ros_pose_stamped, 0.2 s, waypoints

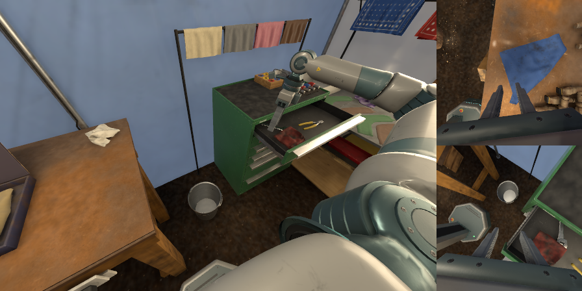R 473 -529 172, 3 16 -99, 45 -88 -13, 60. L 452 810 153, 0 10 -100, 95 30 3, 35. Base. Head -30 45. Camera 124 -40 588, 61 -35 -71, -50 -87 0
right_pose: {position: {x: 0.4728, y: -0.5290, z: 0.1723}, orientation: {x: -0.970, y: -0.231, z: -0.031, w: 0.074}}
right_gripper: {position: 0.0599}
left_pose: {position: {x: 0.4520, y: 0.8100, z: 0.1526}, orientation: {x: -0.590, y: -0.806, z: -0.038, w: 0.029}}
left_gripper: {position: 0.0349}
base: {forward: 0.0000, left: 0.0000, turn_left: 0.000}
head: {pan: -0.523, tilt: 0.784}

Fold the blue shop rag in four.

right_pose: {position: {x: 0.4799, y: -0.4613, z: 0.1977}, orientation: {x: -0.944, y: -0.308, z: -0.045, w: 0.111}}
left_pose: {position: {x: 0.4443, y: 0.8294, z: 0.1469}, orientation: {x: -0.578, y: -0.815, z: -0.038, w: 0.025}}
base: {forward: 0.0000, left: -0.0001, turn_left: 0.000}
head: {pan: -0.522, tilt: 0.784}
